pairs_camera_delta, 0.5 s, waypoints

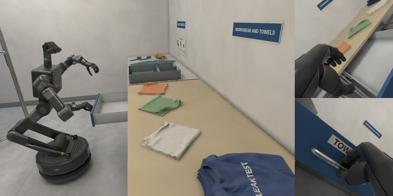R -517 111 1844, 78 54 31, 61 -76 -22, 0, tips 19 37 124, 20 53 124, 6 49 125, -13 54 121, -25 57 110. L -539 -248 1972, 43 89 14, -77 27 58, 60, tips 15 -9 124, 21 -85 126, 4 -85 125, -13 -85 122, -28 -87 109. Base. Camera 1458, -6 -93 -37

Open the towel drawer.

R: position x=-1 y=+0 z=+0 rotation rx=+0.1 ry=-0.1 rz=+0.1 grip=+28 thumb thumb_x=-3 thumb_y=-13 thumb_z=-1 index index_x=+0 index_y=+13 index_z=+1 middle middle_x=+0 middle_y=+17 middle_z=+0 ring ring_x=+0 ring_y=+13 ring_z=+0 little little_x=-2 little_y=+12 little_z=+0 | L: position x=+0 y=+0 z=+1 rotation rx=-0.1 ry=+0.0 rz=+0.0 grip=+1 thumb thumb_x=+0 thumb_y=+0 thumb_z=+0 index index_x=+0 index_y=+0 index_z=+0 middle middle_x=+0 middle_y=+0 middle_z=+0 ring ring_x=+0 ring_y=+0 ring_z=+0 little little_x=+0 little_y=+0 little_z=+0 | base forward=+0 left=+0 turn_left=+0.0
